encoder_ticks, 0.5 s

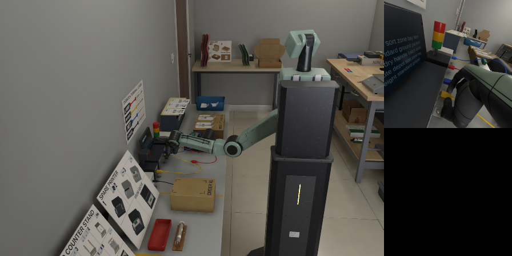R joints -80 44 54 -39 -76 93, 336 727 32, 8 34 -94, 100 -8 5, 3, tips 21 40 128, 25 71 131, 8 52 77, -13 50 69. Torso joints 576. Base. Camera -1513 277 1059, 90 14 -40, 14 -99 -3
1140,2545,2665,1606,1179,3108,3,21,40,128,25,71,131,8,52,77,-13,50,69,576,0,0,2048

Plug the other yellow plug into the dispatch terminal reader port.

1137,2563,2633,1603,1190,3119,0,25,59,118,29,51,119,8,53,76,-13,51,67,576,0,0,2048
